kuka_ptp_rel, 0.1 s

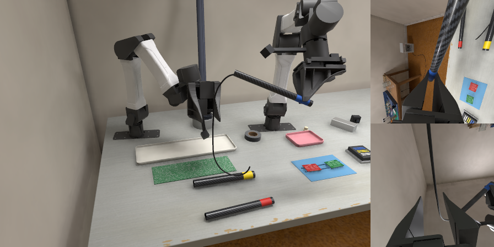R joints 56 0 140 -66 137 -15, 399 -36 1028, 97 13 18, -12 99 -5, 48. L joints 12 3 73 65 94 98, 459 180 1102, 63 -7 -77, -77 3 -64, 15. Camera 989 -134 1325, -89 4 -46, 6 100 -3

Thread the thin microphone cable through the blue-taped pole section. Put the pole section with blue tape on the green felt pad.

L: GRIP(5.0)
